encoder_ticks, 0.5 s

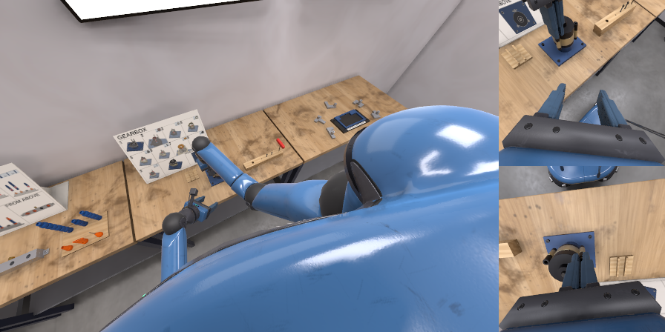R joints -19 25 74 0 -99 15, 556 -55 109, 0 -1 -100, -7 100 -1, 6. L joints -20 -18 120 22 -68 145, 394 19 136, 39 -52 -76, -80 -60 0, 60. Torso joints 831. Base. Camera 89 -32 881, 45 -24 -86, -47 -88 0
1834,2329,2892,2045,919,2217,6,1824,1842,3410,2304,1274,3694,60,831,0,0,2048

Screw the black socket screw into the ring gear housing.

1835,2329,2891,2050,923,2990,0,1826,1842,3410,2305,1274,3692,60,831,0,0,2048
